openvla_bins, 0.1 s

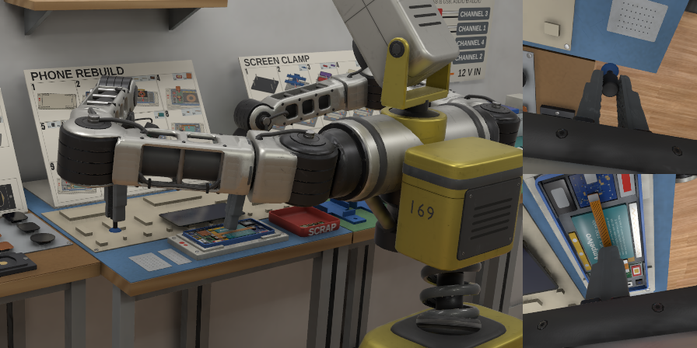R -58 93 1667, -22 96 16, 60 26 -76, 0. L -254 66 1514, -6 96 29, 60 26 -75, 16. Base. Camera 602, 6 -96 -28

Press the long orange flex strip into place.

128 128 128 128 128 128 0 128 128 128 128 128 128 0 128 128 128
